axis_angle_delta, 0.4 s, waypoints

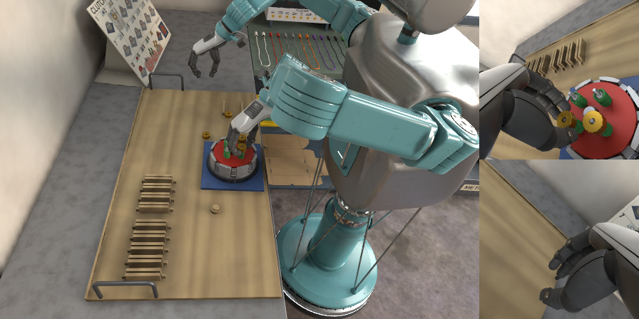R 536 -271 969, 0 0 -100, 100 1 0, 26, tips 15 26 125, 24 68 125, 6 67 125. L 430 62 961, 1 1 -100, -81 -59 -1, 22, tips 14 -28 125, 24 -65 125, 6 -64 125. Base. Camera 508 676 1552, -8 -69 -72, -100 4 8

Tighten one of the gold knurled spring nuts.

right position: 0.1 0.0 -0.1; gripper: 2.6; thumb: 0.0 0.0 0.0; index: 0.0 0.0 0.0; middle: 0.0 0.1 0.0
left position: 0.0 0.0 0.0; rotation: 0.04 0.01 1.00 6.3; gripper: 0.4; thumb: 0.1 -0.7 -0.2; index: -0.1 0.3 -0.1; middle: 0.0 0.4 -0.1
base: 0.0 0.0 0.0
